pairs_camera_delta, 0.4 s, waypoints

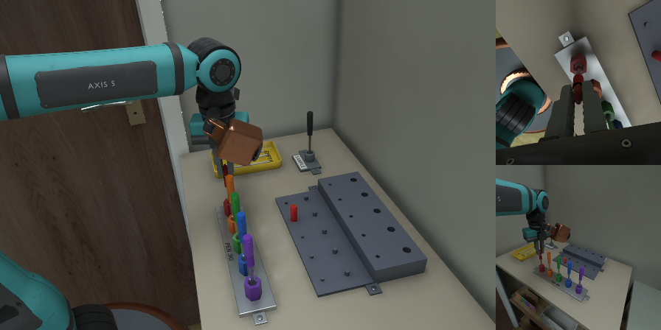R -47 7 826, 8 82 56, 99 -2 -10, 11. Camera 597, -8 -83 -56

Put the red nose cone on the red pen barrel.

position x=+0 y=+2 z=+1 rotation rx=+3.1 ry=+35.6 rz=+24.2 grip=+15
